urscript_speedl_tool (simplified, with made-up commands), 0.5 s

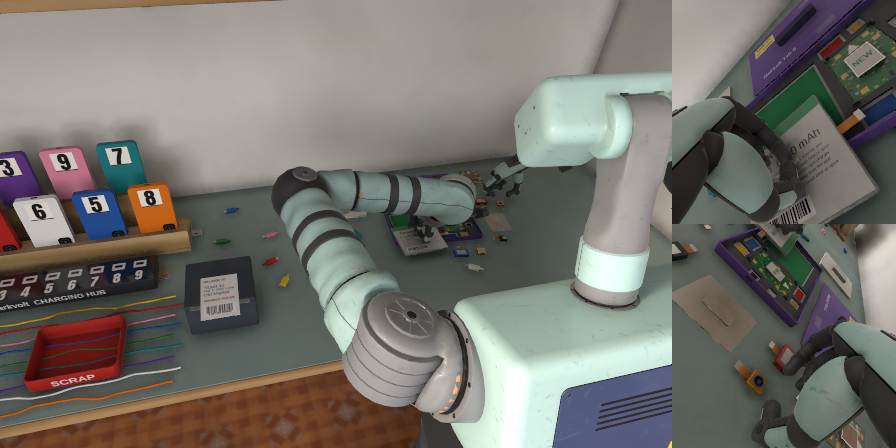R 412 668 928, 0 100 0, -100 0 -9, 16, tips 14 19 91, 14 59 92, 5 37 62. L 193 670 773, -1 100 0, 37 0 -93, 0, tips 14 -32 90, 16 -44 91, 5 -36 57. Base. Camera 683, 1 63 77, 100 -1 0

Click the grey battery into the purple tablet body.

right: speedl(in_tool([0.000, 0.000, 0.000, 0.00, 0.00, 0.00]), a=5)
right: rq_move(203)
right: set_thumb([0.000, 0.000, 0.000])
right: set_index([0.000, 0.000, 0.000])
right: set_middle([0.000, 0.000, 0.000])
left: speedl(in_tool([0.008, -0.023, -0.020, 0.00, 0.01, 0.04]), a=5)
left: rq_move(255)
left: set_thumb([0.001, -0.004, -0.001])
left: set_index([0.002, 0.004, -0.001])
left: set_middle([0.000, -0.001, -0.002])
set_base([0.000, 0.000, 0.000])
